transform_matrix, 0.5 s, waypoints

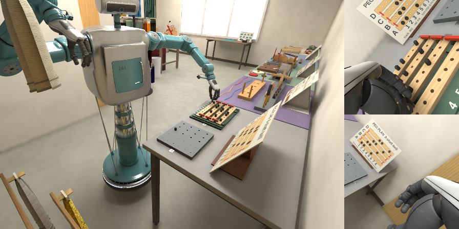R 356 -330 433, 0 0 -100, 95 30 0, 33, tips 15 23 124, 24 71 125, 6 70 125. L 435 506 68, 0 0 -100, -99 16 0, 7, tips 15 -35 124, 24 -56 126, 6 -58 125. Base. Camera 1042 -542 595, -60 62 -50, 70 71 4
right matrix: -0.297 0.955 0.001 0.356 0.955 0.297 0.001 -0.330 0.001 0.002 -1.000 0.433; gripper: 0.033; thumb: 0.015 0.023 0.124; index: 0.024 0.071 0.125; middle: 0.006 0.070 0.125
left matrix: -0.163 -0.987 -0.003 0.435 -0.987 0.163 -0.004 0.506 0.005 0.002 -1.000 0.068; gripper: 0.007; thumb: 0.015 -0.035 0.124; index: 0.024 -0.056 0.126; middle: 0.006 -0.058 0.125
base: 0.000 0.000 0.000

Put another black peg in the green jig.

right matrix: -0.296 0.955 0.003 0.356 0.955 0.296 0.001 -0.330 0.000 0.003 -1.000 0.432
left matrix: -0.165 -0.986 -0.004 0.433 -0.986 0.165 -0.002 0.519 0.002 0.004 -1.000 0.056; gripper: 0.000; thumb: 0.016 -0.046 0.121; index: 0.023 -0.051 0.124; middle: 0.006 -0.054 0.123
